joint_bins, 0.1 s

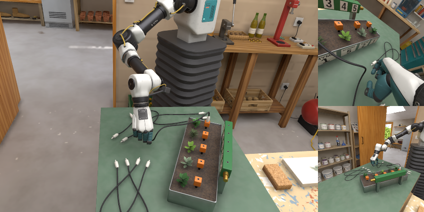R joints -6 58 87 50 -52 29, 407 -572 51, -5 14 -99, 90 -42 -11, 11, tips 17 29 106, 18 65 108, 7 44 74, -10 40 66, -21 39 60. Torso joints 436. Base. Camera 1024 -1020 701, -66 52 -54, 57 82 9

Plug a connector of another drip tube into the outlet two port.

131 123 126 114 119 151 30 128 128 128 128 128 128 128 128 128 128 128 128 128 128 128 128 128 128 128
